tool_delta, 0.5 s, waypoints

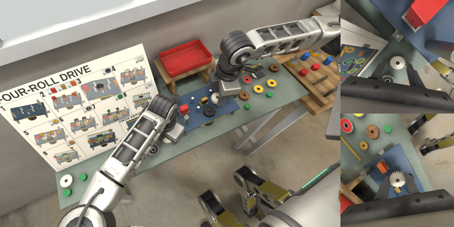R 141 515 328, 0 100 0, 12 0 -99, 38. L -38 600 219, -1 100 1, 81 1 -58, 52. Camera 624, -4 89 46, 100 4 0

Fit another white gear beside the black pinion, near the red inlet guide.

R500499532500500500490 L500500510500500500448
